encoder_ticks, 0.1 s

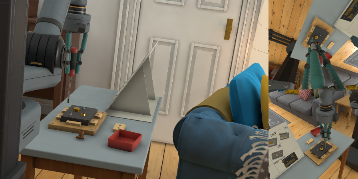R joints 24 -28 36 71 -25 86 -92, 631 -36 192, -1 1 -100, 94 -33 -1, 29. Torso joints 676. Camera -883 -416 529, 97 9 -24, 13 -98 12
2326,1729,2461,2861,1766,3029,996,29,676

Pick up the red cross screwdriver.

2330,1752,2501,2787,1748,3073,724,0,676
